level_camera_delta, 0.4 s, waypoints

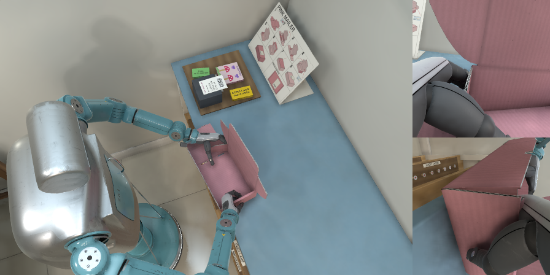R 87 1325 360, 64 72 28, -45 6 89, 3, tips 17 40 122, 26 58 124, 5 58 124. L 21 1331 568, 54 52 -66, -84 28 -47, 96, tips 25 10 122, 21 -97 126, 4 -106 126. Base. Camera 1354, -4 90 44, 100 4 0

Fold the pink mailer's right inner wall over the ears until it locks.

R499512501504499502497t503531483i495480491m500491496 L500506499502500499486t489497500i501504501m500500500
